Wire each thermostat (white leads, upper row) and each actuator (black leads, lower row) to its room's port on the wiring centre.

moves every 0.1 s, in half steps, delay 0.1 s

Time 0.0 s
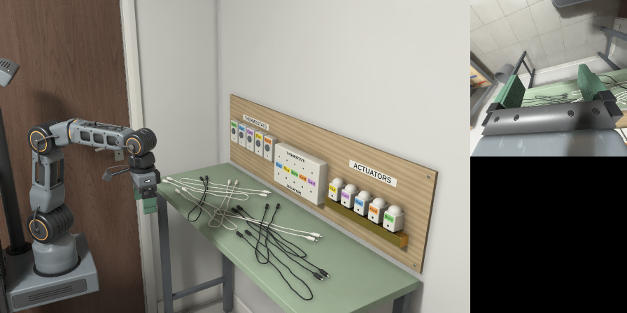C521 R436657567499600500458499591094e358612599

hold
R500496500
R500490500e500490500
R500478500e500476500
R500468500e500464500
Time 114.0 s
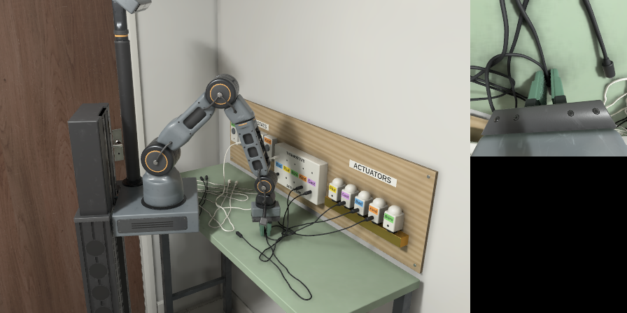C521 R528706614499600504400499493011e493579617

R500458500
R500466500
R500476500
R500488500
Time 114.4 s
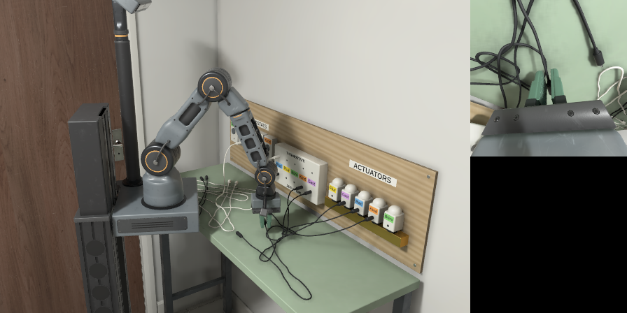C521 R528698614499600504400499493011e486574618

hold
hold
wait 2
R503492512500510500500
R505480528500524500500
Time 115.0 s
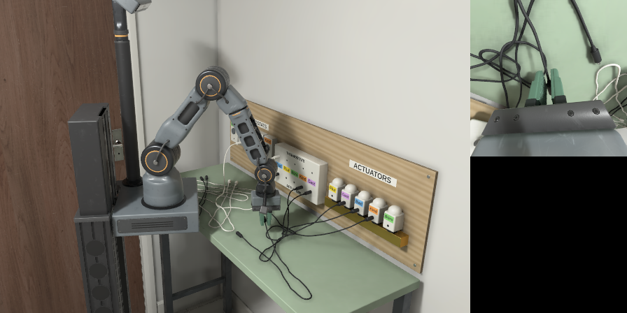C521 R528697614499600504400499493011e486574618

R507468546502540500500
R508460558502550500500
R510454566502560501500
R509450572502566501500
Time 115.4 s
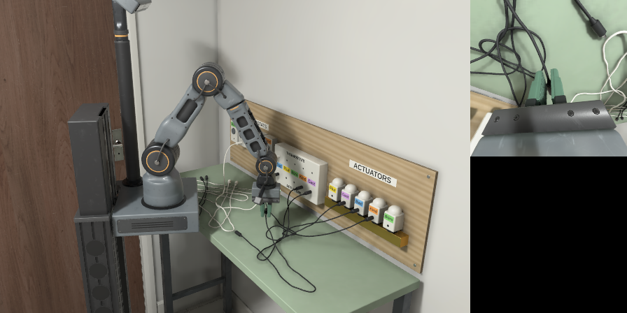C521 R529691622500600504402500519011e482571623

R510446576504568499500
R513446577503568497500
R519454578502568500500
R527466576502564500500
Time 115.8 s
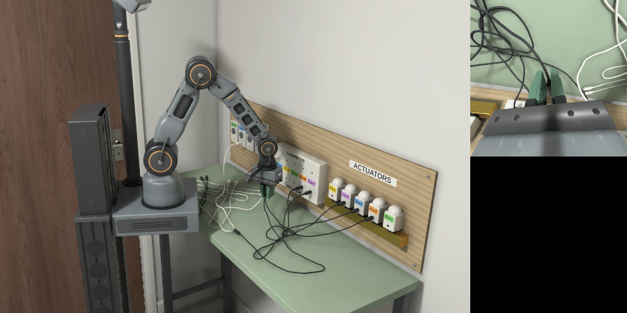C521 R531680638503600504421500562011e474567629

R537494567502546500500
R544520553502526500500
R539530534502512500500
R527522518
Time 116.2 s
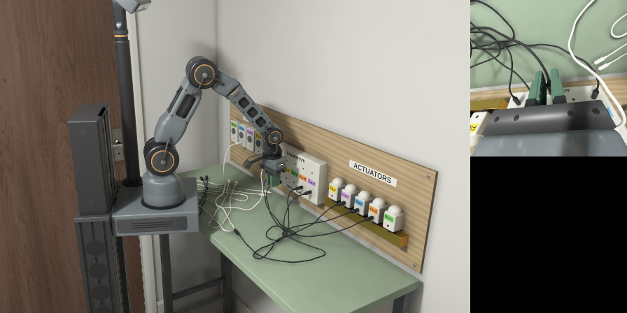C521 R540679652504600503447500585011e480570635

R512510507
hold
hold
hold
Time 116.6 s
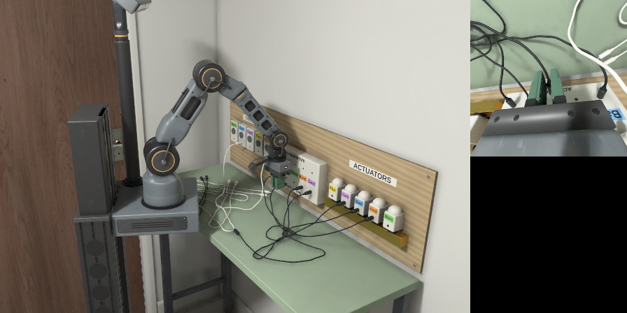C521 R542681654505600503448499585011e482572636

hold
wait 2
R516500508
R531500519
R534500521
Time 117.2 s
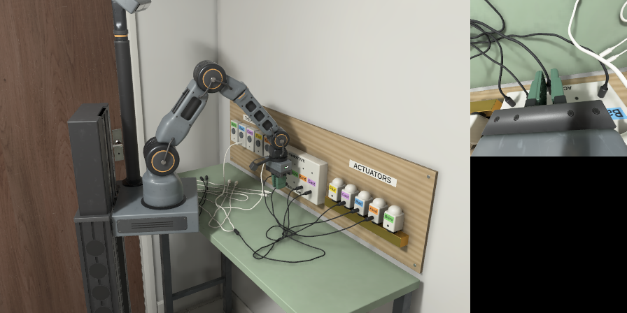C521 R544681655505600503448499585011e482572636

R524500515
R515500509501500496500
R508502506504500493500
R505500505506500490500
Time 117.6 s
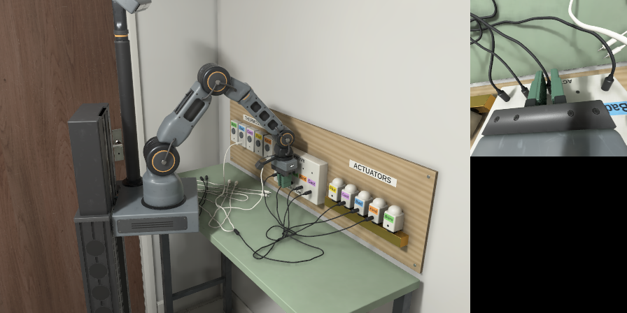C521 R549681658506600504448500585012e485574638

R507500504506500490500
R510498506505500488500
R512496507507500488500
R517496512
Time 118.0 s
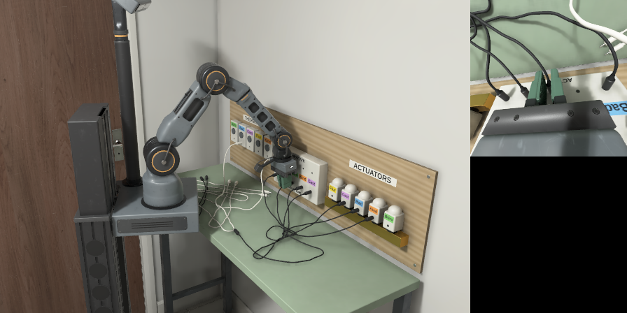C521 R549682658512599507448500586011e485574637

R522496513
R522496513
R515496511503498495500
hold
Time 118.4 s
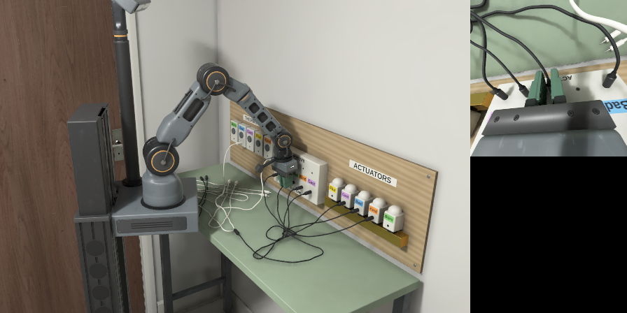C521 R550682659513599508448499586011e485574638

hold
R505496503
R498496499
R495496497501500498500
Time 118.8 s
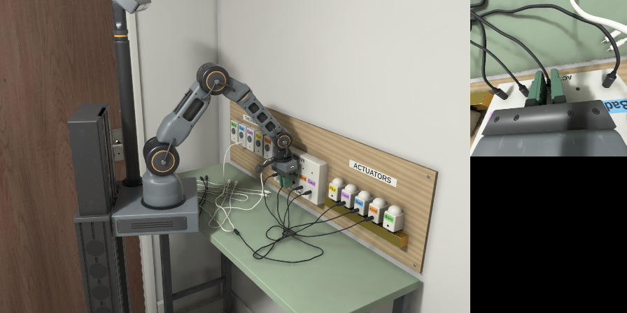C521 R550682659514599509448500585011e484574637

hold
R495496497
hold
hold
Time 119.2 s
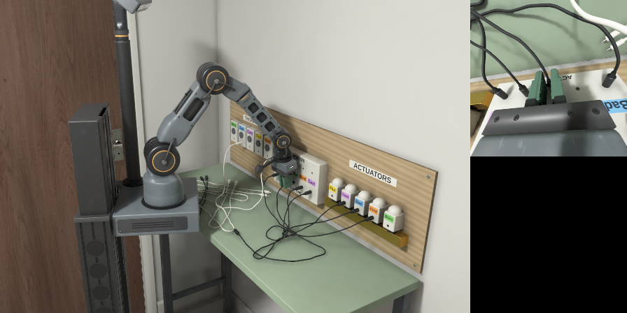C521 R550682659514599509448500585011e484573637

hold
R495496497500500500515
hold
hold
hold
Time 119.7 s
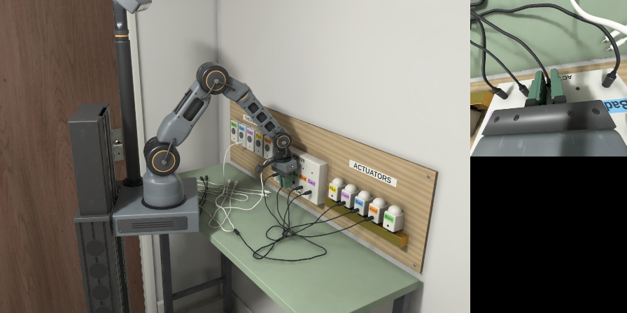C521 R550682659514599509448500585013e484573637

hold
hold
hold
hold
R488484495
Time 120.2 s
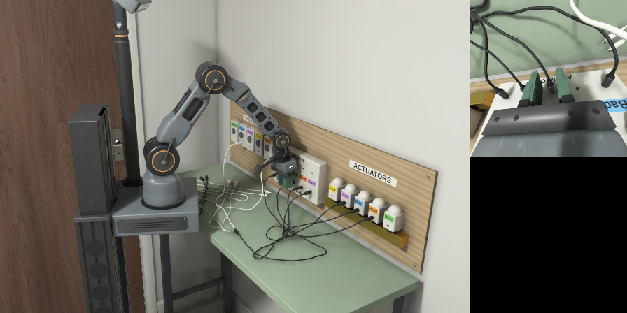C521 R550681658515599509448500585026e484573637

R474466486
R451452469500498500500
R435454454500492500500
R426478440499470502500
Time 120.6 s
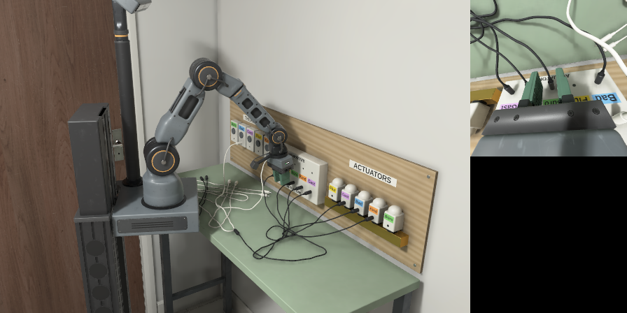C521 R545675655515598509448500585026e477569634

R425506430495448505500
R435528429493436506500
R446538433493432506500
R451542434495430503500
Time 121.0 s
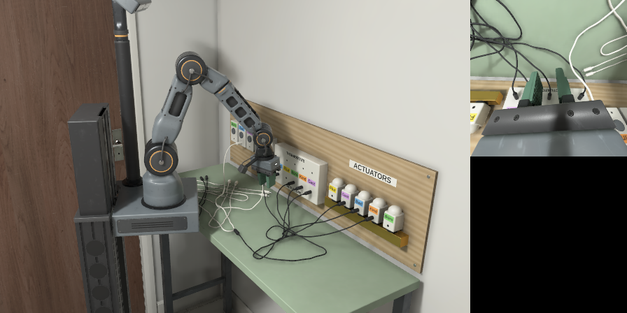C521 R530675642509599511424500565026e467564628

R451542434493430504500
R451540434492430502500
R451540434492430502500
R453540433492432500500
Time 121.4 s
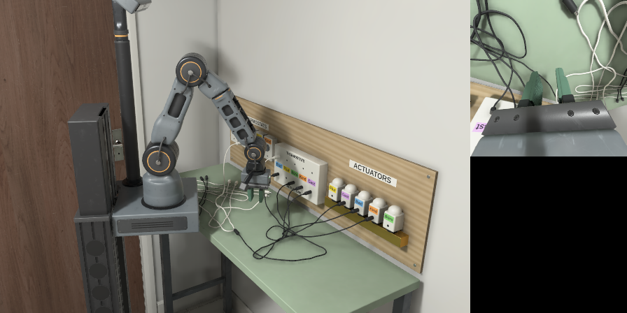C521 R519683628501599510402499520026e469564624

R454538437492434500500
R460532446494442499500
R466528455494452499500
R477520466496466499500
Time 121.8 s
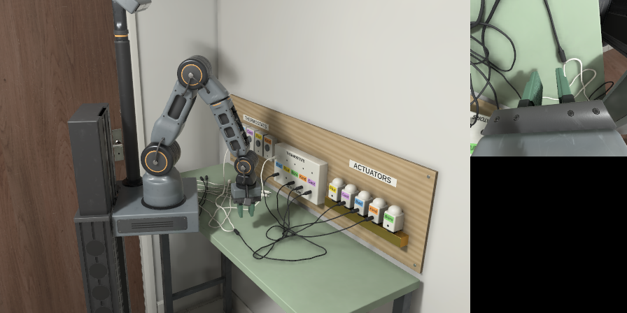C521 R509691615498600505404499470026e473566618

R485512479498478499500
R494504491498488500500
hold
R500500500500500500500
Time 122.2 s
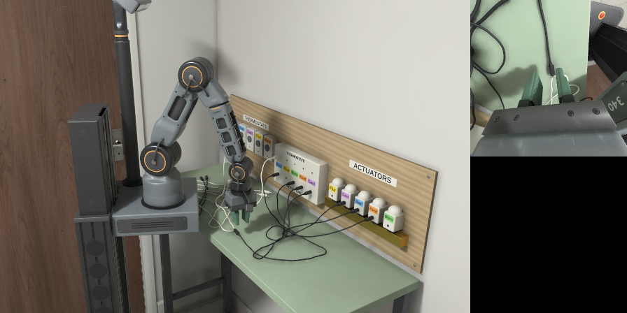C521 R506694611497600503410499457026e473566617

hold
hold
hold
R498518500500502500500
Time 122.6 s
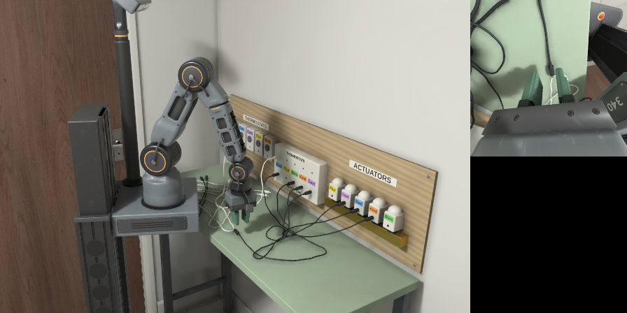C521 R506694611497600504410499457026e473566617

R495538503
R495554503500502500500
R495556503
R496544501
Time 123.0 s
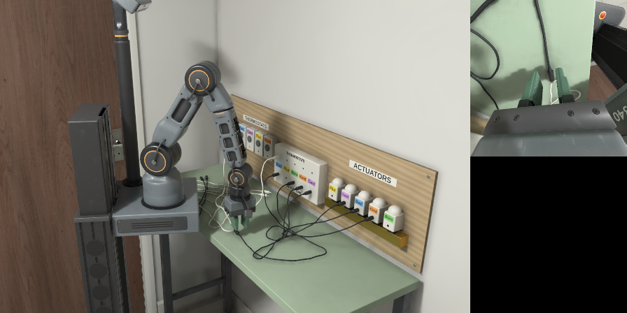C521 R505700611497600504409499458026e480570616

R498530500
R500514500
hold
R500500500
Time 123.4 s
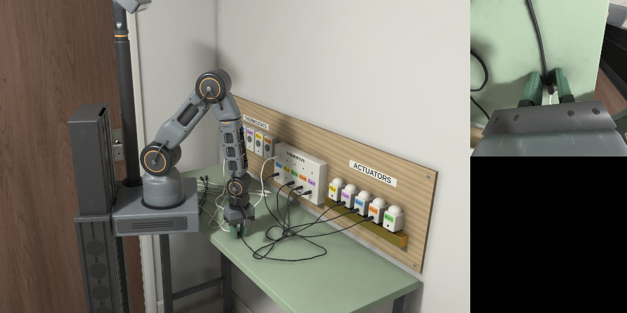C521 R505707612497600504409499458026e487575614

hold
hold
hold
hold
R500500500500500500473
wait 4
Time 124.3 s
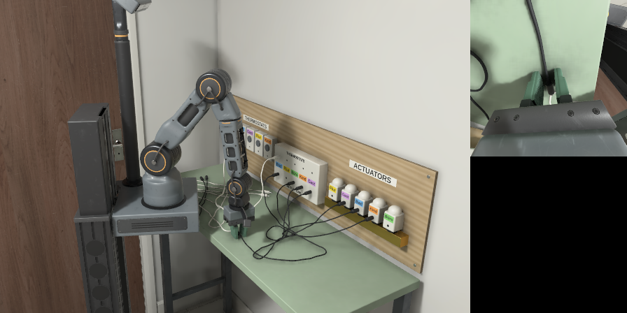C521 R504707612498600504409499458018e487575614

hold
R500490500
R502472500
R501450498
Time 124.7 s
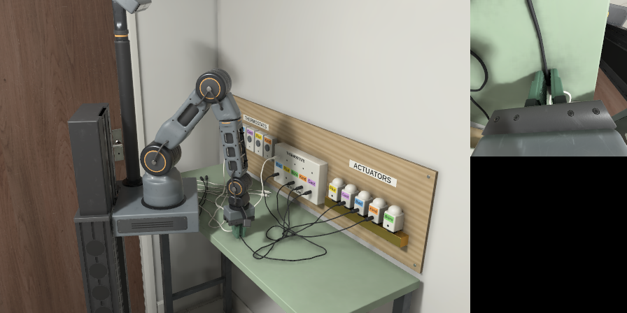C521 R504707612498600504409499458012e486574614

R500432498
R500426498
R501430498
R501444498
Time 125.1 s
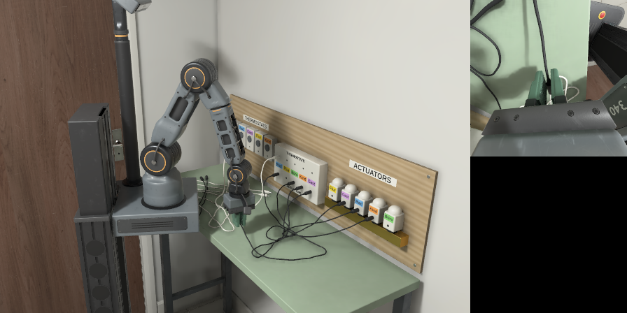C521 R505692611498600504409500458011e469565618

R501460498
R500478500
hold
R500498500
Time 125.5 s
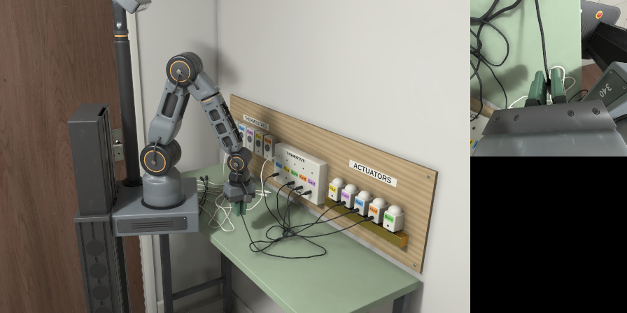C521 R505685611498600504409500458011e464563619

hold
hold
R500500500500502500500 B505500501
B517500501
B533500500
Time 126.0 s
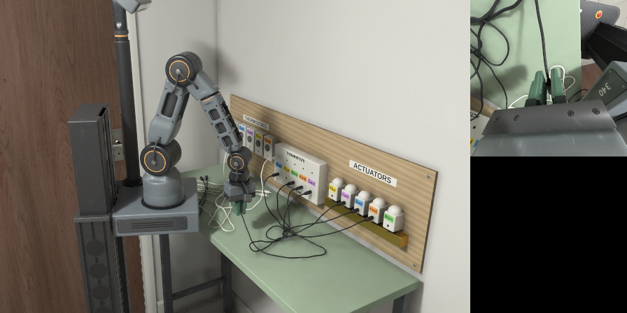C521 R505685611498600504409500458011e464562619

B544500498
R504502499 B547500498
B539500498
B524500499
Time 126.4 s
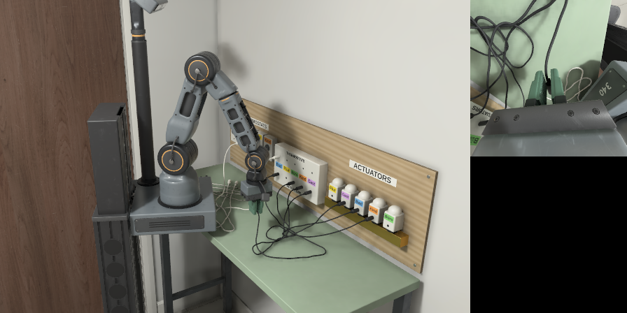C521 R522685613498600504409499459011e480562621

hold
hold
hold
hold
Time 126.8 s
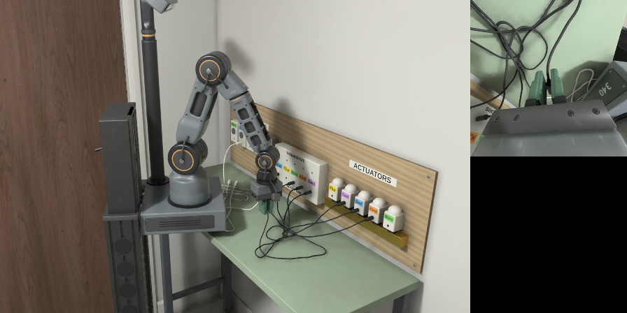C521 R527685613498600504409499459011e486563621

hold
hold
R515494484500510498500 B500500500
R535488467501520498500
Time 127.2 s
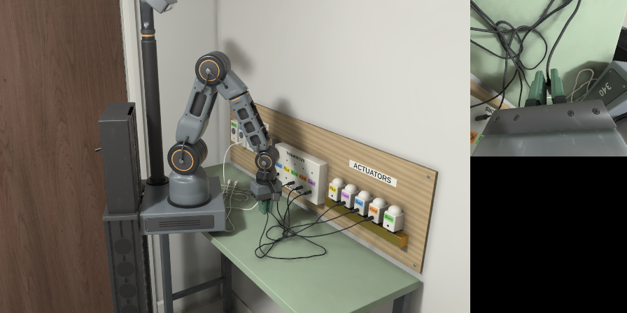C521 R527685613498600504409499459011e486563621

R555482447501530496500
R570478431501540496500
R581474420501548494500
R590472412500552492500
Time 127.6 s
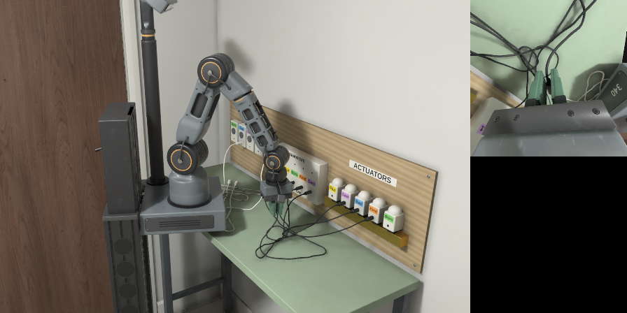C521 R538682603501600505402502479011e489564618

R593470409500552492500
R593468409498554492500
R591470410496554493500
R591470410496554491500
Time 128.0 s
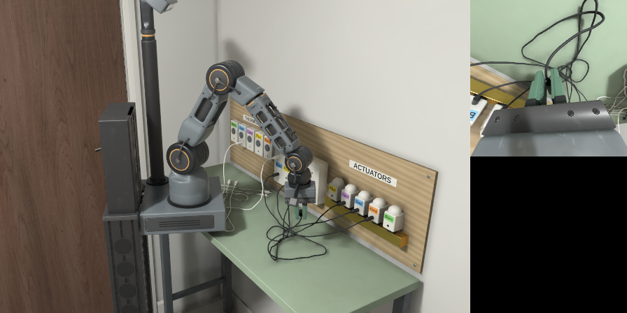C521 R557676584507600503402507517011e497569610

R593470409496552491500
R593470407496552493500
R593470407494554493500
R591470410494554493500
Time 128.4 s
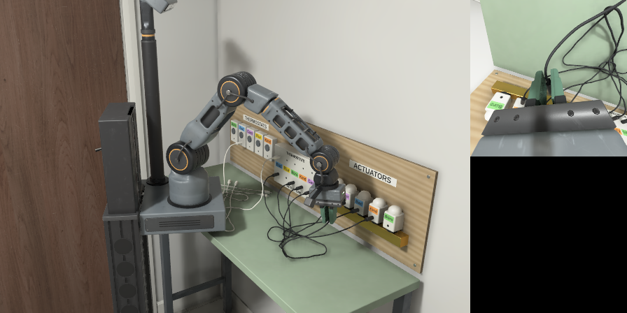C521 R576669565512599497416512552011e506577603

R593476415494552493500
R595486427492548494500
R588508458493534496500
R576528492495520497500
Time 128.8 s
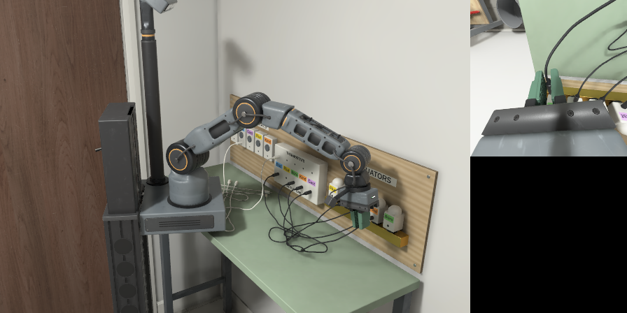C521 R596665547513598487441518579011e518592595

R552532512
R532524515
R515512509
hold
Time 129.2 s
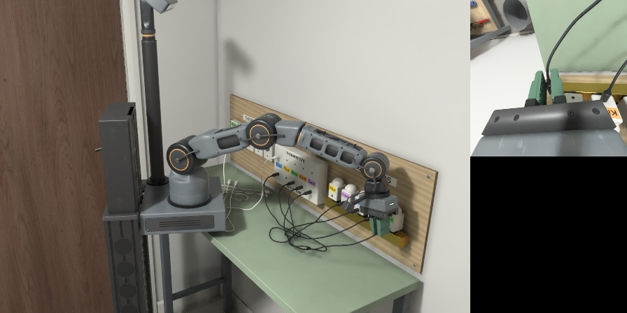C521 R607670547513598484449520584011e527607593

hold
hold
hold
hold
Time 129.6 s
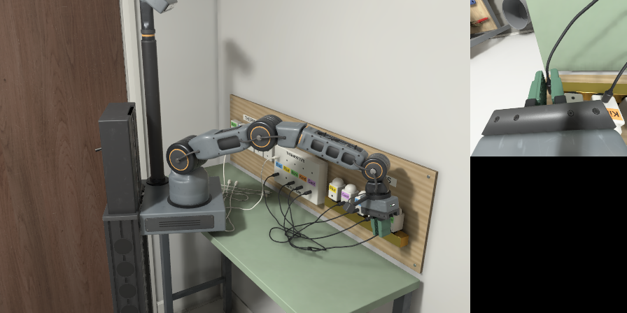C521 R608671547513598484449520583011e527607594

hold
hold
R498506517
R496512534
R495516547
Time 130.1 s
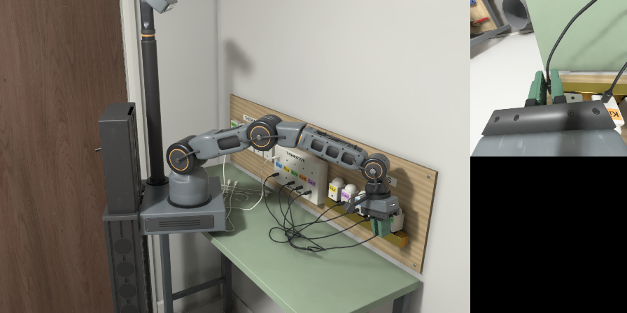C521 R608671548513598484449520583011e527606594

R495514548502500500500
R502512541
R512508530
R515504519
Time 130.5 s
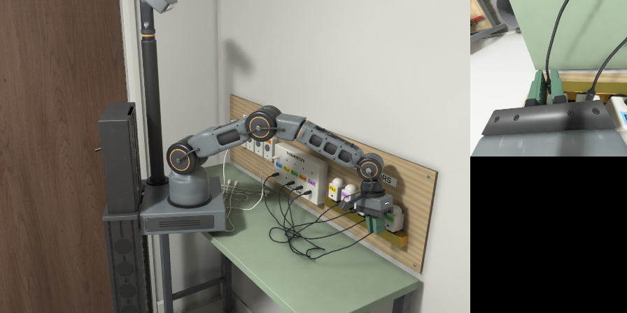C521 R607674558513598485449520583011e526601598

R513502511
R515500509
R517500510
R519500512
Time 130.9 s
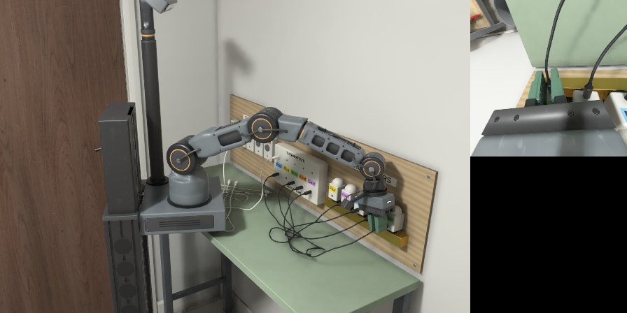C521 R610674561513598485449520584011e528603600

R522500513
hold
R515500509
R515500509
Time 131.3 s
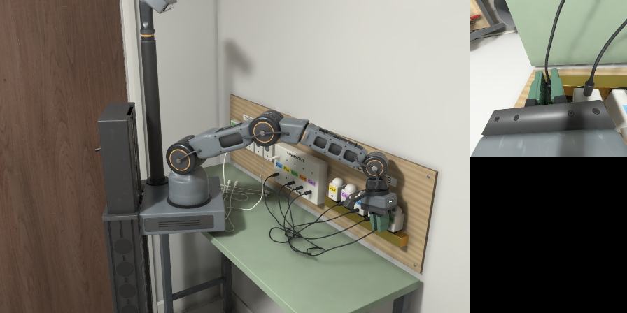C521 R611674561512598485449519584011e529606600

hold
R513500509
R505500503
R498500499
R495500497
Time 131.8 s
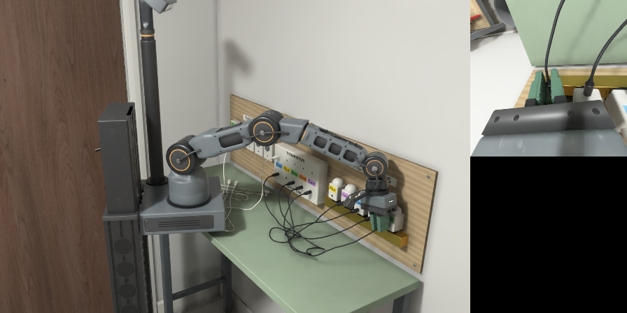C521 R611674561512598485449520584011e529605600

R495500497
hold
R496500499
R495500497
hold
